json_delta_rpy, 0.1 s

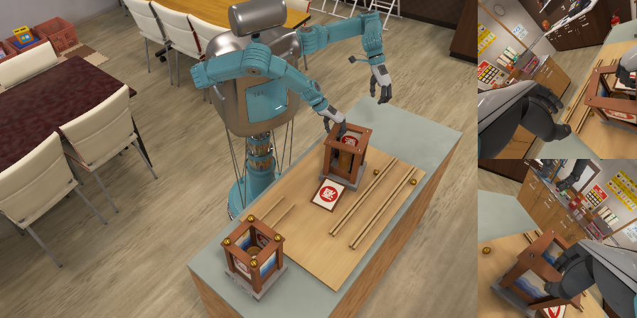R 390 172 1047, 2 2 -100, 80 60 3, 26, tips 15 25 124, 21 66 125, 4 67 126. L 400 361 1154, 0 0 -100, -100 0 0, 34, tips 15 -22 124, 24 -72 125, 6 -71 125. Base. Camera 1279 -565 2101, -65 22 -73, 42 90 -10

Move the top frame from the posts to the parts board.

{"right": {"position": {"x": 0.0, "y": 0.1, "z": 6.0}, "grip": 0.12}}
